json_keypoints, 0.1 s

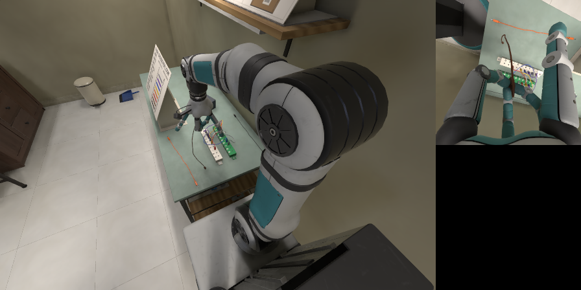R 480 10 299, 0 0 -100, 82 -57 0, 3, tips 0 -9 133, 98 -32 141, 7 11 134, -4 4 129, -89 -29 145. Base. Head -25 51. Camera 10 155 780, 57 -27 -78, -42 -91 0
{"arm": {"points": [480.1, 10.4, 419.1, 470.2, 16.5, 299.2, 488.9, 3.5, 299.1], "thumb": [0.0, -9.1, 132.5], "index": [98.5, -32.2, 141.0], "middle": [7.1, 11.1, 133.7], "ring": [-4.1, 4.1, 129.4], "little": [-89.2, -29.3, 144.9]}, "base": [0.0, 0.0, 0.000], "head": [-0.438, 0.893]}

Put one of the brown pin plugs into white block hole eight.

{"arm": {"points": [505.4, 6.8, 412.4, 497.1, 13.1, 292.4, 513.3, 1.4, 292.3], "thumb": [0.0, -3.1, 127.4], "index": [99.7, -32.6, 140.4], "middle": [2.2, 3.1, 127.5], "ring": [-2.0, 3.1, 128.2], "little": [-90.1, -29.4, 144.9]}}
